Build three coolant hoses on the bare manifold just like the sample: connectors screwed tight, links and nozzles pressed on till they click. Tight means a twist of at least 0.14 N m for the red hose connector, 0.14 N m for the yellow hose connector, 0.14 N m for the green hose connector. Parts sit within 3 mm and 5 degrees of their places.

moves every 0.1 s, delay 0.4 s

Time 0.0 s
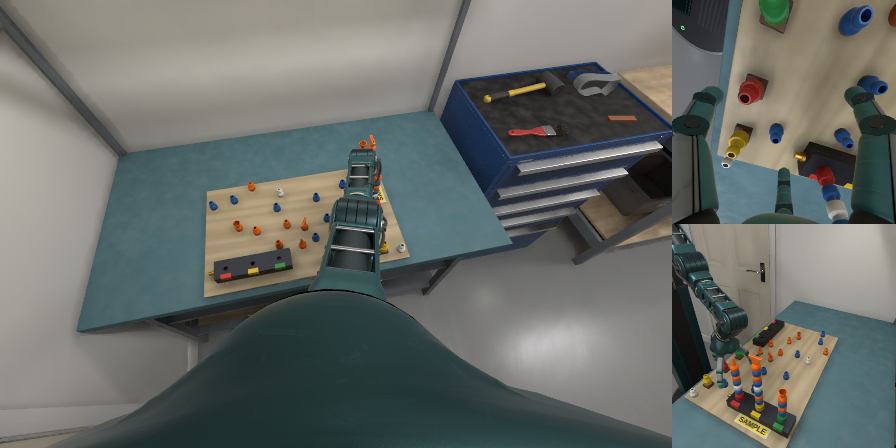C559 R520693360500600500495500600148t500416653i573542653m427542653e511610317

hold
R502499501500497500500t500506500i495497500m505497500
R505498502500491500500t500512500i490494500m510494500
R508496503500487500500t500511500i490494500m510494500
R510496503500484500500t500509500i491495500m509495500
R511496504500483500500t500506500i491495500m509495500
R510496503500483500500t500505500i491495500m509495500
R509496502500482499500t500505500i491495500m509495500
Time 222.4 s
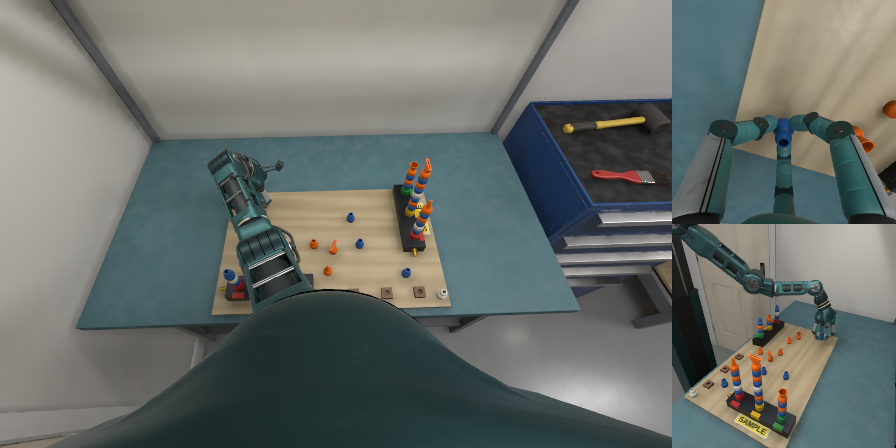C559 R442680379500600500490500400018t500482651i515508651m485509651e471618304

R500478500e500477501
R500478500e500477501
R500479500e500477501
R500484500e500477501
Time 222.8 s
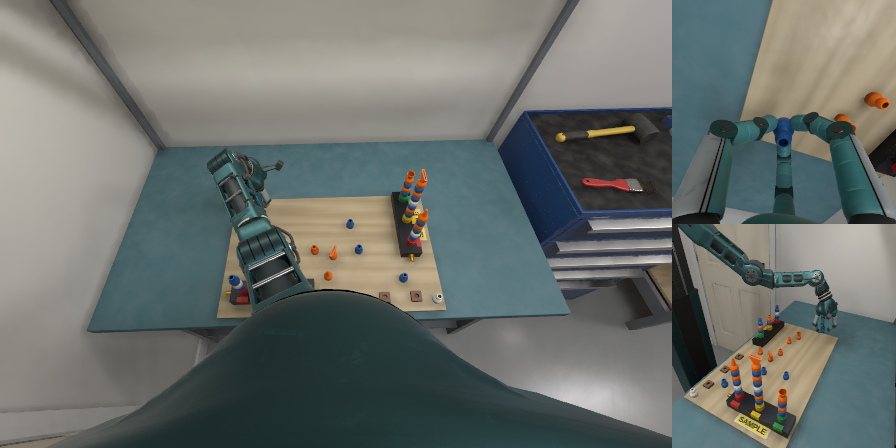C559 R442680379500600500490500400018t500482651i515508651m485509651e471618303

R500492500
hold
hold
hold
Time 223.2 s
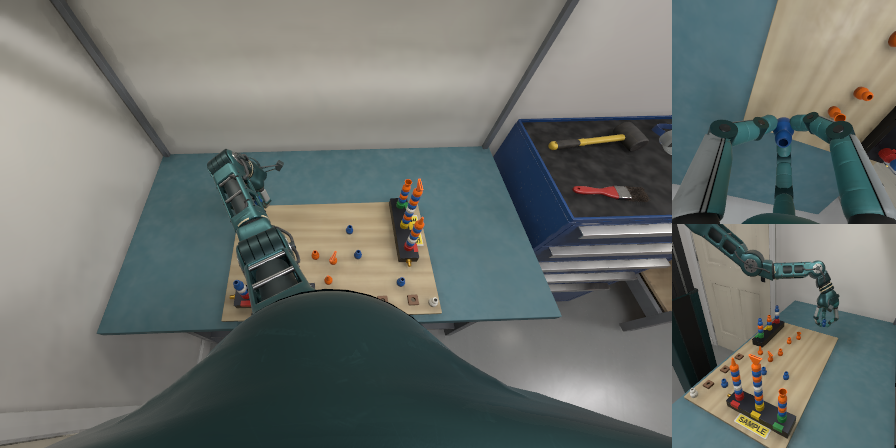C559 R442681379500600500490500400018t500482651i515508651m485509651e471618304

hold
R503498491
R506497480
R509497466500499500500
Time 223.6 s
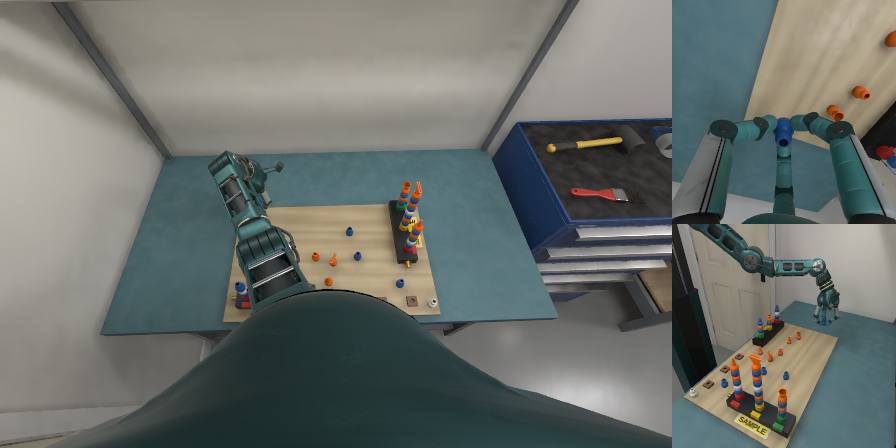C559 R442682379500600500490500400018t500482651i515508651m485509651e471618304

R511495456
R514494444499498500500
R514492438499497500500
R514491435499496500500
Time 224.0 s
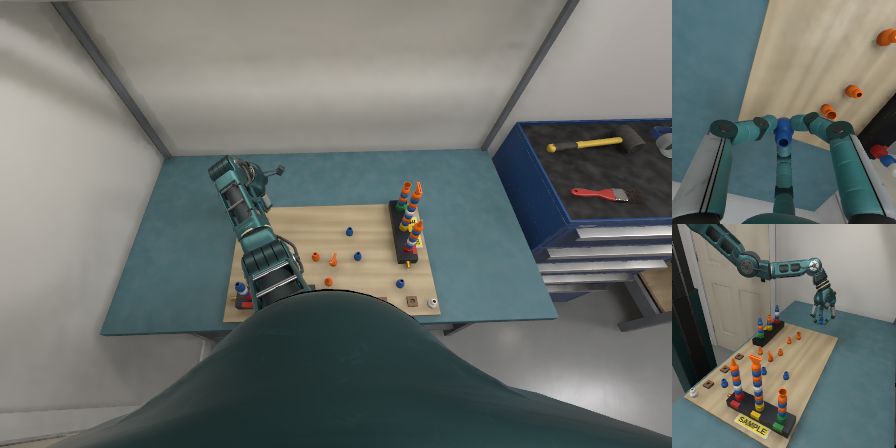C559 R444681372500600501491501400018t500482651i515508651m485509651e474626296

R513490435499496499500
R514490435499495499500
R515489437499494499500
R515490444498494500500
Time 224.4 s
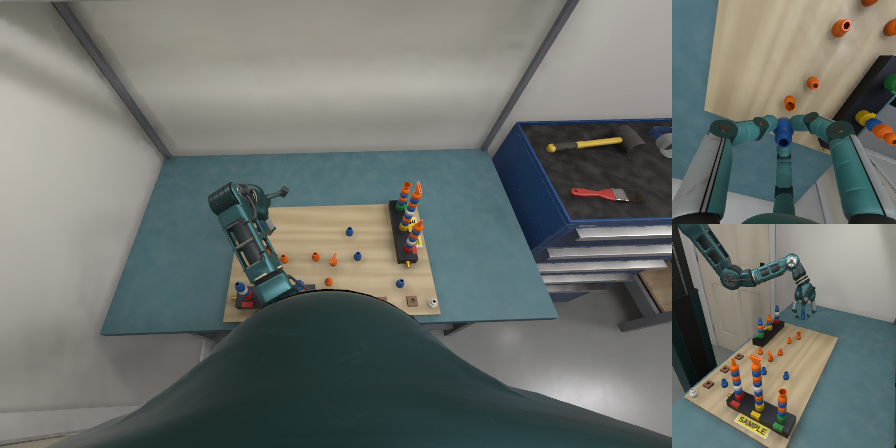C559 R450678348499600501494501400018t500482651i515508651m485509651e483640277

R514492452498495500500
R510496467499497500500
R505500482499498499500
R502504493
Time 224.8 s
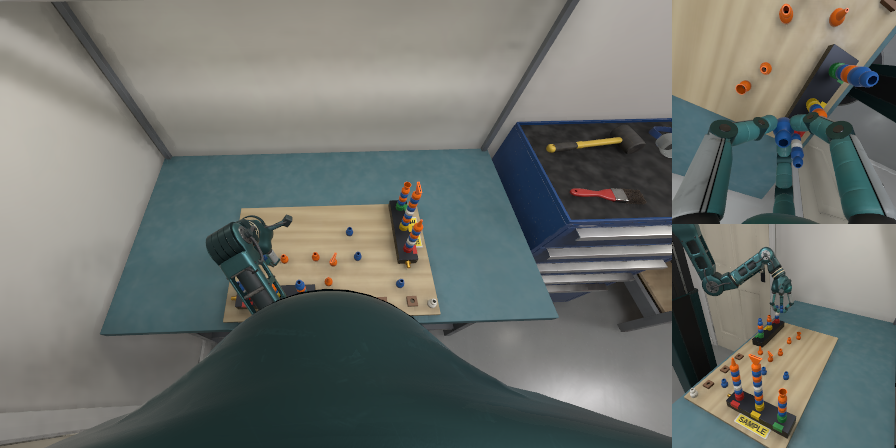C559 R456673323500600501502501400018t500482651i515508651m485509651e493646259

R500506498
R500505500
hold
hold
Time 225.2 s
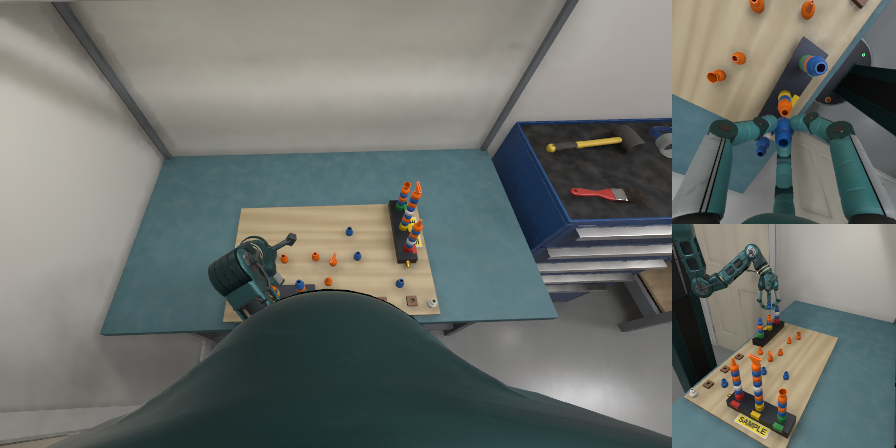C559 R458673313500600501505500400018t500482651i515508651m485509651e497647252

R500500500
R499502500i466480472m533480473
R499512500
R500521500
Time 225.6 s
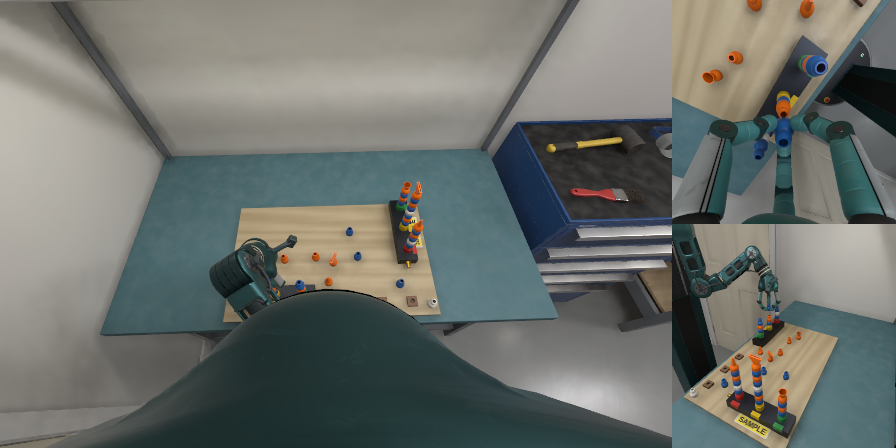C559 R459674313500600500505500400018t500482651i515508651m485509651e498647252

R501522500
R501516500i466480472m533479473
R500512500
R500511500i466480472m533479473
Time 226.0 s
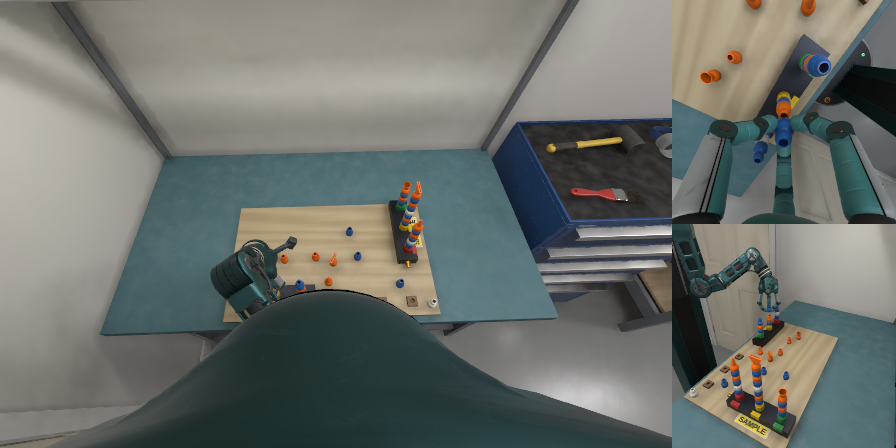C559 R458678313501600500505500400018t500482651i515508651m485509651e499647250

R500513499i466480472m533479473
R501515499499500500500i466480472m533479473
R501515498i466479472m533479473
hold
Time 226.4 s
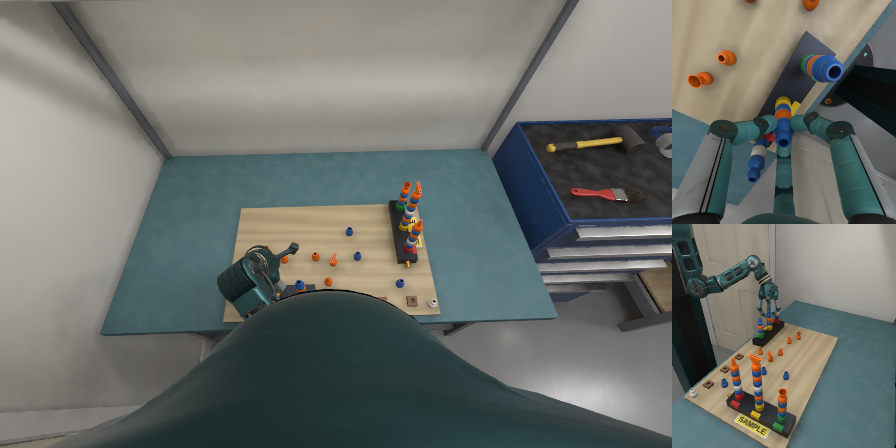C559 R458684313500600500505500400018t500482651i515508651m485509651e500647248

R501513499
hold
hold
R501506499499500499500t500521488i472484481m527484481
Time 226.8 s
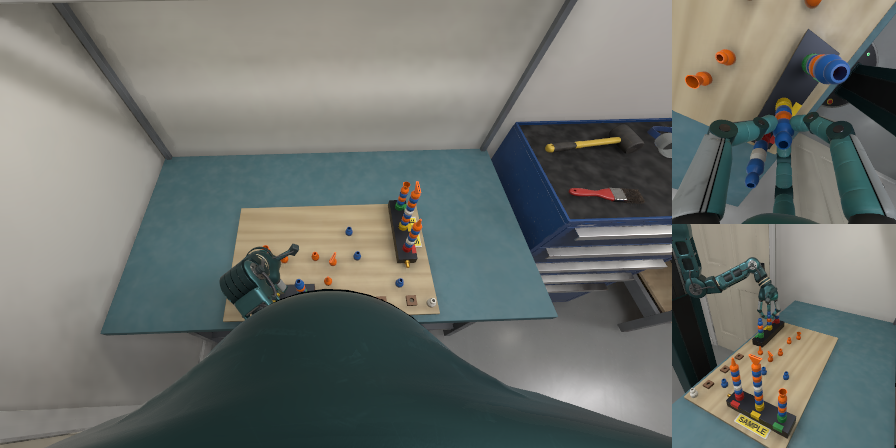C559 R458686314499600501505501400018t500483650i514508650m485509650e500648249

R500500500t500508497i490494495m510494495
R500500500t500499500i500500501m500500501
R500498500i501500500m499500500
R501490499t500499499i501500499m499500499
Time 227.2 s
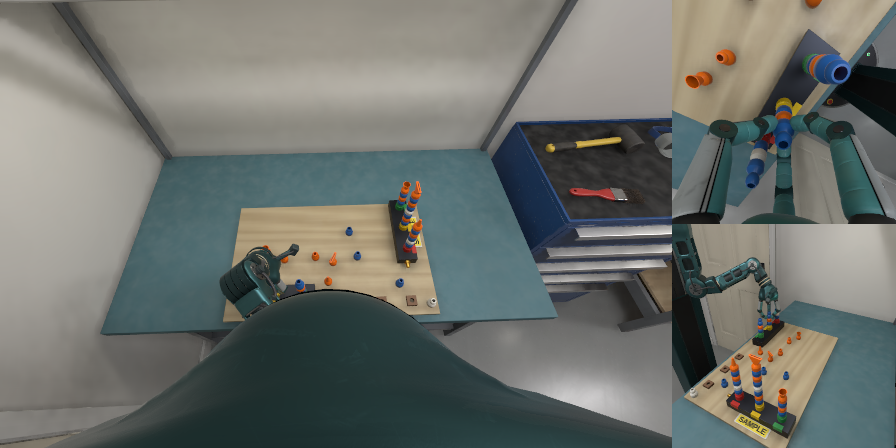C559 R458685314500600501505501400018t500482650i514508650m485509650e500648249

R501481500t500499499i501501499m499501499
R501474500t500495500i506503500m495503500
R505473501500501500500t500490501i510506501m491505501
R518475502500506500500t500491502m491505502
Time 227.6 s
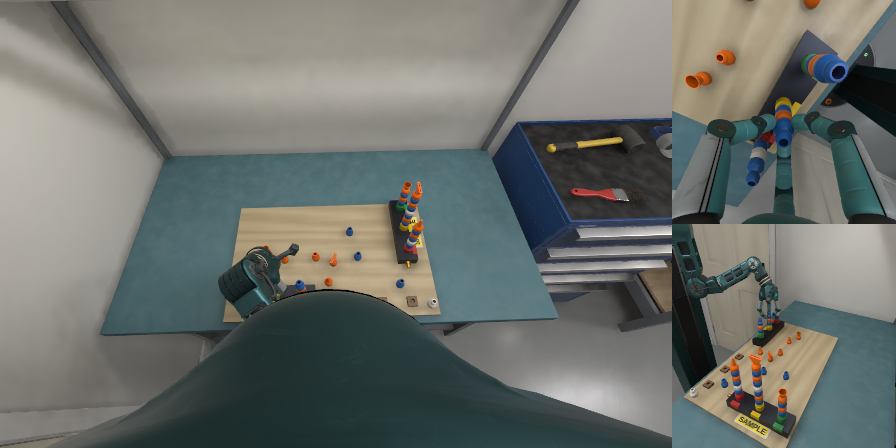C559 R459683313500600500505500400023t500480651i517510651m483510651e500647248

R534477504500511500500t500494501i506504501
R553483504500517500500t500497501
R566488504500522500500
R573495502500526499500
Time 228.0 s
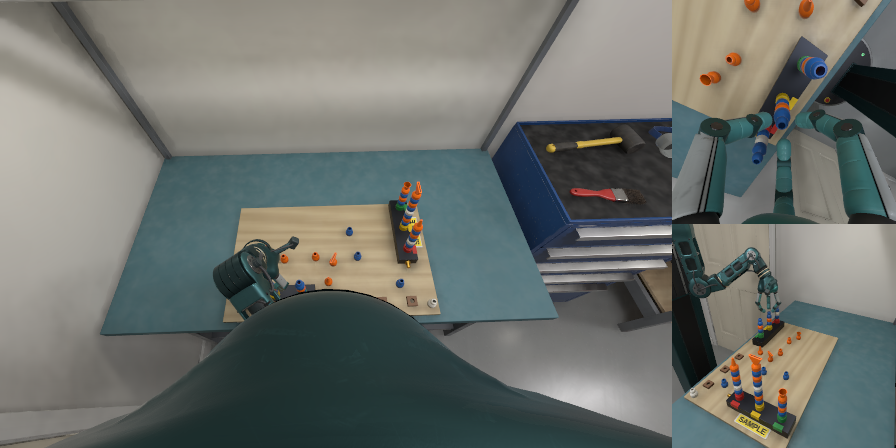C559 R462673313500600500502500400040t500472651i524514651m476514652e499647251

R573501501500528499500
R572508499500529499500
R571513497500529499500
R569518495500529498500
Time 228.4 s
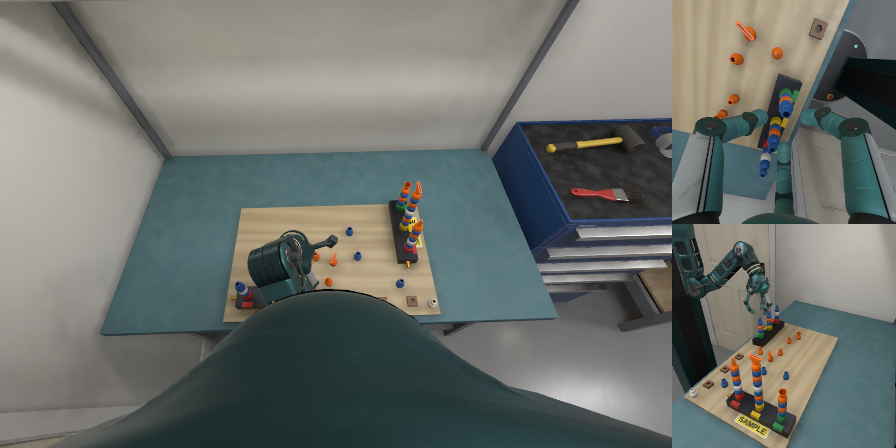C559 R486668315499600500473500404046t500469652i527516652m473515652e501647247

R567521495500528498500t500499500
R565524494500526499500
R565525494500525499500
R563526495500524498500
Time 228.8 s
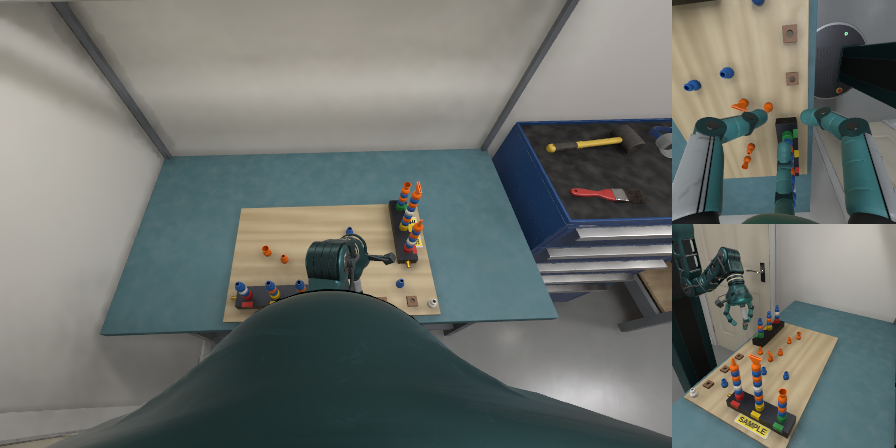C559 R515672314499600500437499422046t500469652i527516652m473515653e502647243

R561527495500522498500
R560529496500519499500
R559530497500518499500
R553528498500515498500
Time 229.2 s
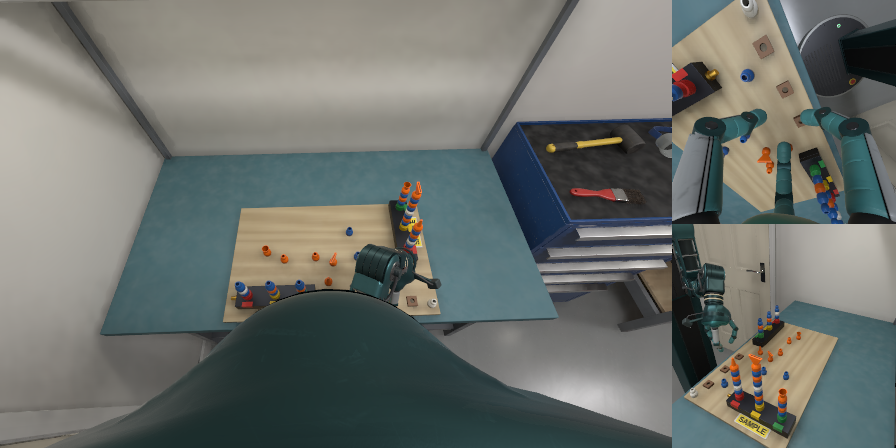C559 R541682311499600500414499449046t500468652i527516652m473515653e502647246

R545525498500512498500
R532519499500508499500
R519514500500505499500
R508510501
